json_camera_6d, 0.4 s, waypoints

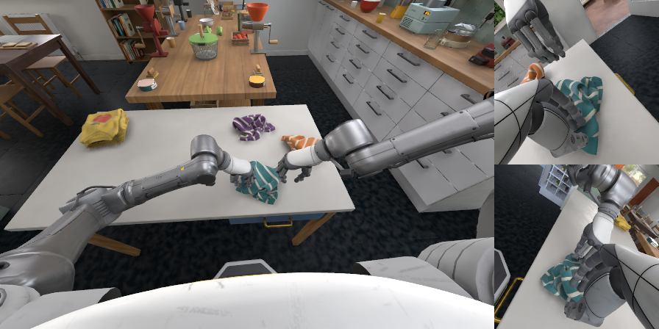R 157 52 589, 0 60 80, -99 -12 9, 26, tips 15 30 134, 25 72 136, 6 72 135, -11 73 131. L -17 79 655, 0 60 80, -99 14 -10, 12, tips 16 -37 134, 25 -64 136, 6 -65 136, -12 -66 131. Base. Camera 1412, 0 -60 -80
{"right": {"position": [0.157, 0.052, 0.589], "rotation": [-0.154, 0.791, -0.592, -0.988, -0.125, 0.089], "gripper": 0.026, "thumb": [0.015, 0.030, 0.134], "index": [0.025, 0.072, 0.136], "middle": [0.006, 0.072, 0.135], "ring": [-0.011, 0.073, 0.131]}, "left": {"position": [-0.017, 0.079, 0.655], "rotation": [0.168, 0.791, -0.588, -0.986, 0.136, -0.099], "gripper": 0.012, "thumb": [0.016, -0.037, 0.134], "index": [0.025, -0.064, 0.136], "middle": [0.006, -0.065, 0.136], "ring": [-0.012, -0.066, 0.131]}, "base": [0.000, 0.000, 0.000]}

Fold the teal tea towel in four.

{"right": {"position": [0.175, -0.011, 0.553], "rotation": [-0.296, 0.763, -0.575, -0.955, -0.237, 0.177], "gripper": 0.026, "thumb": [0.015, 0.030, 0.134], "index": [0.025, 0.071, 0.136], "middle": [0.006, 0.072, 0.135], "ring": [-0.011, 0.073, 0.131]}, "left": {"position": [-0.052, -0.039, 0.546], "rotation": [0.440, 0.724, -0.530, -0.887, 0.441, -0.134], "gripper": 0.012, "thumb": [0.017, -0.036, 0.134], "index": [0.025, -0.064, 0.135], "middle": [0.006, -0.065, 0.135], "ring": [-0.012, -0.065, 0.131]}, "base": [0.000, 0.000, 0.000]}
